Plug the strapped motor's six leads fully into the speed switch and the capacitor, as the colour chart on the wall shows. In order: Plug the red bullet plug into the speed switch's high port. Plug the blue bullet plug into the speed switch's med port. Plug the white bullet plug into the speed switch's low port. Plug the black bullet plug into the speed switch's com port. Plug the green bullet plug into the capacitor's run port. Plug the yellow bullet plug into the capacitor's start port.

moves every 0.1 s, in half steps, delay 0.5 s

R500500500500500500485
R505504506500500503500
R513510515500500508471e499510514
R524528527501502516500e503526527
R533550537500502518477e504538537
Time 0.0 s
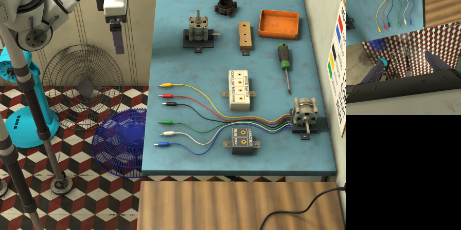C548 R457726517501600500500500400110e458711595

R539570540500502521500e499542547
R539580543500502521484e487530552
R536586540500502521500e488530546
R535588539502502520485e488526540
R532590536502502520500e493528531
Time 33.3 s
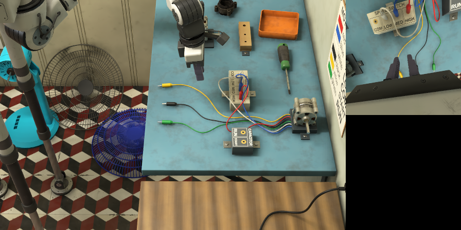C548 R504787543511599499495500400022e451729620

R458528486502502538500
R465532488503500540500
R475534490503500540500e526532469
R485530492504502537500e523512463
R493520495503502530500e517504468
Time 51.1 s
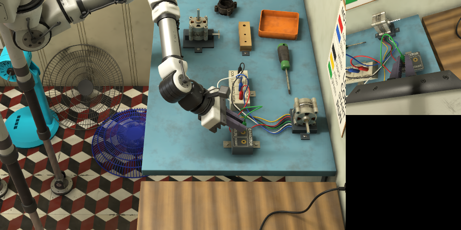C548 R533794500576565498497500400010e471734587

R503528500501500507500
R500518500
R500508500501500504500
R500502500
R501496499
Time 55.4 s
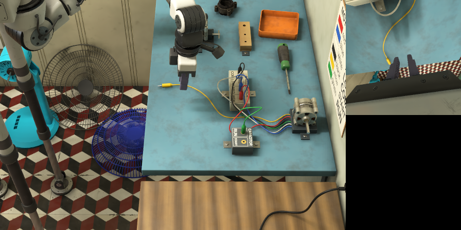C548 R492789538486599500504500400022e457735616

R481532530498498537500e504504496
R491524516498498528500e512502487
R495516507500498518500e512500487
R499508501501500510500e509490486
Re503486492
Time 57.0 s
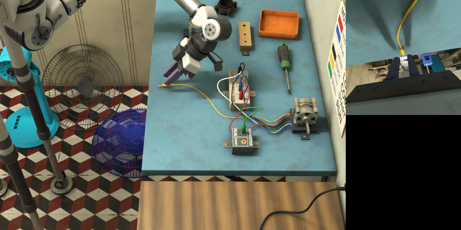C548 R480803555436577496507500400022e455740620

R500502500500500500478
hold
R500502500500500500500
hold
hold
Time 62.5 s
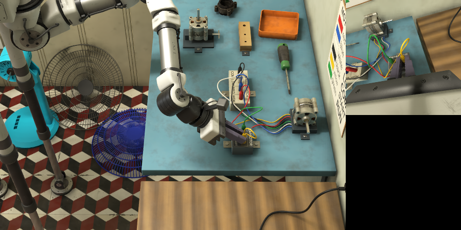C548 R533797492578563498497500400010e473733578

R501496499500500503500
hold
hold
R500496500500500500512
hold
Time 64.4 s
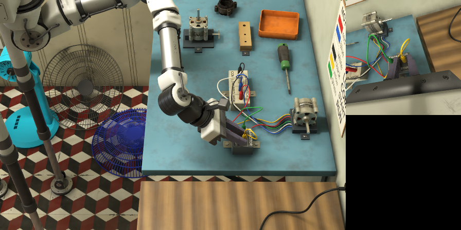C548 R533797492577564498497500400022e473733578

R455422500502500520500e497496511
R469434501500500518500e496490504
R484452501501500513500
R493470501501500510500
R499486499
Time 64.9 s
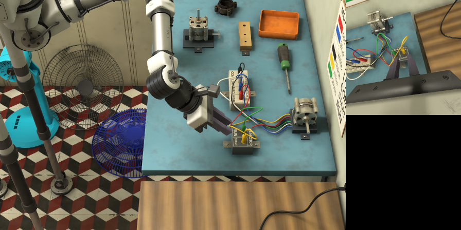C548 R521784493569573498497500400022e470727582

hold
R500500500
hold
hold
hold
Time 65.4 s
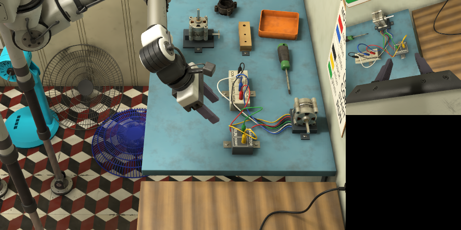C548 R513769493558581498496500400060e469724583

hold
hold
hold
hold
hold
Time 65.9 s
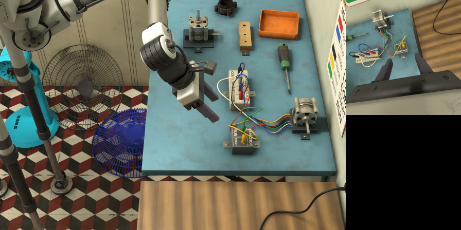C548 R513768493558582498497500400060e469724583

hold
hold
hold
hold
hold
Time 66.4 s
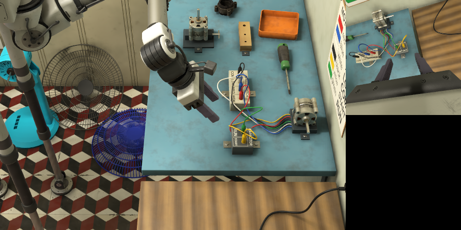C548 R513768493558582498497500400060e469724583

done
